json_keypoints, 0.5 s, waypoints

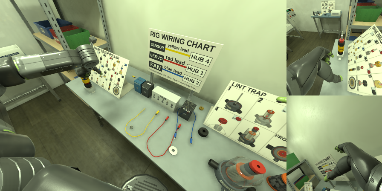R 410 -297 438, 46 89 0, 82 -42 39, 96, tips 15 -12 123, 21 106 124, 4 106 125, -13 107 122, -28 104 102. L 502 469 261, 52 1 -85, 13 -99 7, 51, tips 15 -1 124, 15 -92 125, 7 -44 74, -10 -40 66, -21 -39 60. Base. Head 17 46. Camera 68 25 631, 67 21 -72, 30 -95 0
{"right": {"points": [355.4, -403.6, 438.4, 362.9, -272.6, 415.4, 457.8, -321.4, 460.9], "thumb": [15.0, -12.0, 123.1], "index": [21.1, 105.6, 124.2], "middle": [4.0, 106.2, 125.3], "ring": [-12.5, 106.7, 121.6], "little": [-28.1, 104.4, 102.2]}, "left": {"points": [439.6, 467.9, 363.0, 507.0, 433.9, 263.1, 497.8, 504.6, 258.4], "thumb": [15.0, -1.2, 124.4], "index": [14.7, -91.9, 125.4], "middle": [6.5, -43.5, 73.9], "ring": [-9.6, -40.4, 66.1], "little": [-21.4, -39.1, 59.7]}, "base": [0.0, 0.0, 0.000], "head": [0.301, 0.798]}

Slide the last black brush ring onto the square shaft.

{"right": {"points": [355.7, -403.9, 438.2, 363.2, -272.9, 415.2, 458.1, -321.6, 460.8], "thumb": [14.9, -11.9, 123.1]}, "left": {"points": [470.2, 362.3, 300.8, 543.9, 280.5, 241.3, 538.3, 337.3, 198.8], "thumb": [14.7, -1.7, 124.3], "middle": [6.5, -43.8, 73.7], "ring": [-9.7, -40.4, 66.2], "little": [-21.1, -39.1, 59.1]}, "base": [0.0, -0.2, 0.000]}
